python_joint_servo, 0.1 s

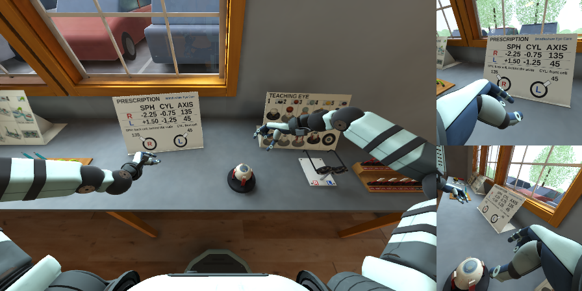R joints 107 59 75 94 39 -33 -63, 521 -173 222, -25 49 -84, 80 59 11, 41, tips 12 3 105, 13 76 106, 5 37 62, -8 34 55. L joints 145 48 3 135 3 47 15, 494 261 151, 51 -51 -69, -71 -71 0, 12, tips 12 -22 104, 13 -57 105, 6 -36 63, -9 -33 55. Torso joints 737. Base. Head 0 49. Camera 132 0 647, 66 0 -75, 0 -100 0
right.servo_j([1.873, 1.023, 1.317, 1.637, 0.673, -0.581, -1.097])
right.gripper.move(0.041)
right.move_thumb(0.012, 0.003, 0.105)
right.move_index(0.013, 0.076, 0.106)
right.move_middle(0.005, 0.037, 0.062)
right.move_ring(-0.008, 0.034, 0.055)
left.servo_j([2.523, 0.841, 0.047, 2.352, 0.047, 0.821, 0.254])
left.gripper.move(0.012)
left.move_thumb(0.012, -0.022, 0.104)
left.move_index(0.013, -0.057, 0.105)
left.move_middle(0.006, -0.036, 0.063)
left.move_ring(-0.009, -0.033, 0.055)
torso.move(0.737)
base.move(0.000, 0.000, 0.000)
head.move(-0.001, 0.850)

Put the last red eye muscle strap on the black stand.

right.servo_j([1.858, 1.123, 1.341, 1.756, 0.635, -0.441, -0.967])
right.gripper.move(0.040)
left.servo_j([2.522, 0.840, 0.048, 2.351, 0.047, 0.821, 0.255])
left.move_thumb(0.013, -0.021, 0.104)
left.move_index(0.013, -0.056, 0.105)
left.move_ring(-0.009, -0.034, 0.054)
